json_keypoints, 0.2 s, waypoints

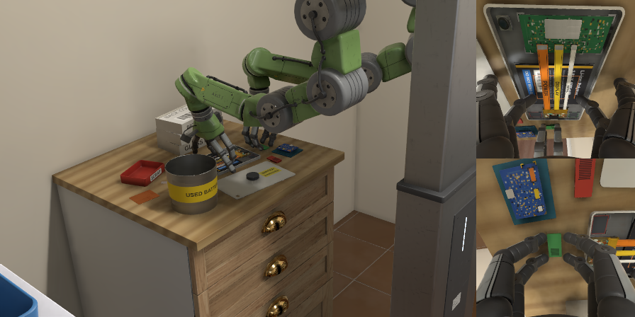R 478 -26 913, 0 -1 -100, 12 99 -1, 23, tips 19 -20 146, 18 19 147, -18 20 147, -18 -19 146. L 510 133 913, -2 -27 -96, 99 -13 1, 126, tips 19 90 138, 18 -90 139, -18 -38 147, -18 43 148. Base. Camera -632 1231 1628, 63 -65 -41, -74 -67 -6
{"right": {"points": [477.6, -25.4, 1033.4, 475.5, -47.6, 913.5, 480.8, -4.8, 913.2], "thumb": [18.8, -19.7, 146.2], "index": [18.4, 19.3, 146.6], "middle": [-18.4, 19.6, 146.9], "ring": [-18.4, -19.5, 146.2]}, "left": {"points": [512.6, 165.5, 1028.6, 582.1, 123.1, 914.1, 437.3, 142.6, 912.2], "thumb": [18.6, 89.6, 138.1], "index": [18.4, -89.7, 139.0], "middle": [-18.4, -38.3, 147.1], "ring": [-18.4, 43.1, 148.3]}, "base": [0.0, 0.0, 0.000]}

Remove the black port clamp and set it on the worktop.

{"right": {"points": [480.5, -25.0, 1037.3, 478.2, -46.6, 917.4, 483.4, -4.9, 917.1], "thumb": [18.8, -18.7, 146.2], "index": [18.4, 20.0, 146.3], "middle": [-18.4, 20.3, 146.3], "ring": [-18.4, -18.9, 146.5]}, "left": {"points": [509.8, 162.5, 1007.5, 578.7, 122.6, 891.8, 433.9, 142.0, 891.1], "index": [18.4, -89.6, 139.3], "middle": [-18.4, -30.3, 149.2], "ring": [-18.4, 43.7, 149.2]}, "base": [0.2, 0.3, 0.000]}
